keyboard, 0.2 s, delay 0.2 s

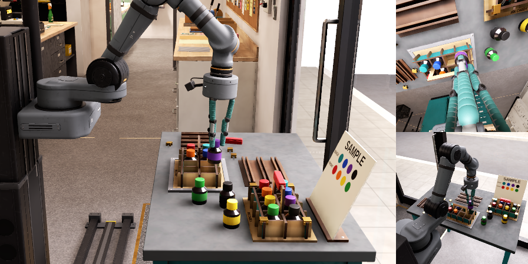R 61 481 1443, -5 100 -1, 52 2 -85, 26. Base. Camera 620, 1 30 95, 100 -2 0

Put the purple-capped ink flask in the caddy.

> a3 f6 w8 x5
